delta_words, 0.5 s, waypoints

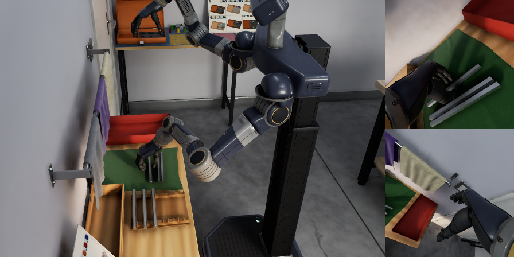R -186 565 1635, 0 100 0, -99 0 -12, 96, tips 15 -12 123, 21 106 124, 4 106 125, -13 107 122, -28 104 102. L -174 1040 1319, 4 100 0, 100 -4 3, 27, tips 15 -26 125, 21 -68 126, 4 -68 126, -13 -68 121, -28 -69 110. Base. Camera 1057, 1 54 84, 100 -1 0

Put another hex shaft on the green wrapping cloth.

R right 0 tipaway 0 L right 2 up 5 away 2 ccw 3 tipright 13t500500500i500500500m500500500r500500500l500501500 B500500500
